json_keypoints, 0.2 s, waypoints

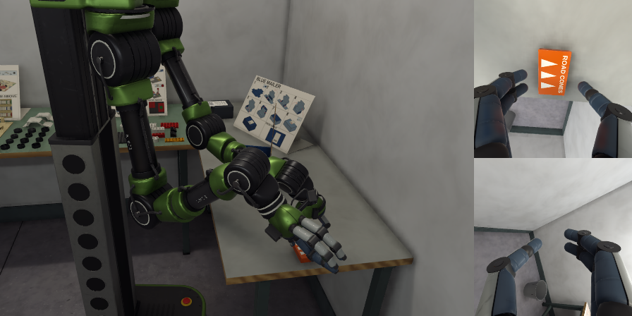R 514 -538 1120, 68 -67 -29, -13 -50 86, 33, tips 0 -26 146, 12 25 147, -12 25 146. L 565 -148 858, 0 0 -100, 98 18 0, 77, tips 0 47 145, 12 -46 146, -12 -46 147. Base. Camera 310 -1077 1613, 3 89 -46, 100 -2 4
{"right": {"points": [432.6, -456.9, 1154.4, 517.5, -524.5, 1096.6, 510.8, -551.0, 1142.4], "thumb": [0.0, -25.6, 145.7], "index": [11.5, 25.1, 146.6], "middle": [-11.5, 24.6, 146.5]}, "left": {"points": [565.2, -148.1, 977.8, 612.7, -139.5, 857.8, 517.7, -157.0, 857.8], "thumb": [0.0, 47.5, 145.3], "index": [11.5, -46.2, 146.4], "middle": [-11.5, -46.2, 146.5]}, "base": [0.0, 0.0, 0.000]}

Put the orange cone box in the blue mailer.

{"right": {"points": [433.4, -457.6, 1153.9, 518.3, -525.2, 1096.0, 511.6, -551.7, 1141.9], "thumb": [0.0, -25.9, 145.7], "index": [11.5, 25.5, 146.7], "middle": [-11.5, 24.9, 146.5]}, "left": {"points": [566.4, -149.3, 970.8, 613.9, -140.1, 850.7, 518.7, -158.5, 850.8], "thumb": [0.0, 47.7, 145.3], "index": [11.5, -46.5, 146.4], "middle": [-11.5, -45.9, 146.6]}, "base": [0.1, -0.2, 0.000]}
